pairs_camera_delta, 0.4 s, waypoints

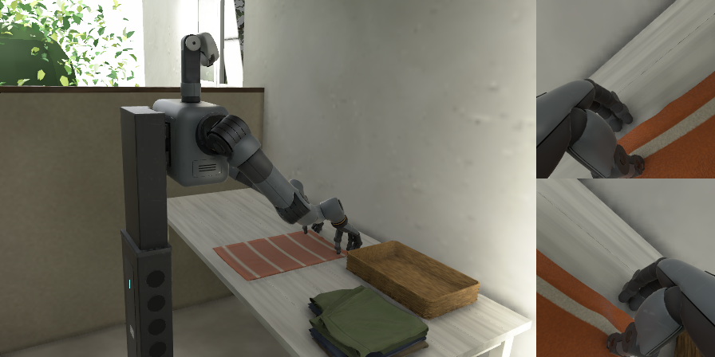R 310 288 1757, -7 97 24, 84 -7 53, 42, tips 16 17 124, 26 76 125, 6 75 125, -15 75 121. L 196 232 1945, -7 97 25, -88 6 -47, 43, tips 16 -17 123, 26 -76 125, 6 -76 124, -15 -76 121. Base. Camera 1548, 4 -96 -27

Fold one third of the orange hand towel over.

R: position x=+0 y=+3 z=+0 rotation rx=-0.1 ry=+0.0 rz=+0.1 grip=-13 thumb thumb_x=+0 thumb_y=+6 thumb_z=+0 index index_x=+0 index_y=-6 index_z=+0 middle middle_x=+0 middle_y=-8 middle_z=+0 ring ring_x=+0 ring_y=-8 ring_z=+0 | L: position x=-1 y=+3 z=+1 rotation rx=+0.1 ry=+0.0 rz=+0.1 grip=-22 thumb thumb_x=+0 thumb_y=-5 thumb_z=+0 index index_x=+0 index_y=+7 index_z=+0 middle middle_x=+0 middle_y=+6 middle_z=+0 ring ring_x=+0 ring_y=+8 ring_z=+0 | base forward=+0 left=+0 turn_left=+0.0
